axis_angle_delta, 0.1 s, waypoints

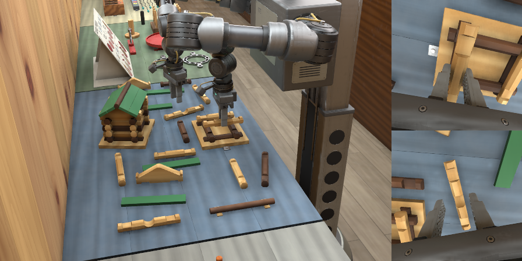R 429 -171 86, 0 0 -100, 31 -95 0, 40. L 300 63 84, 1 0 -100, 0 -100 0, 21. Base. Camera 634 1430 838, -15 -86 -49, -98 19 -4

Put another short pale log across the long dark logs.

right position: -0.1 0.1 -2.0
left position: 0.1 0.1 -1.4; rotation: -0.19 -0.08 0.98 0.6; gripper: 0.0
base: 0.0 0.0 0.0
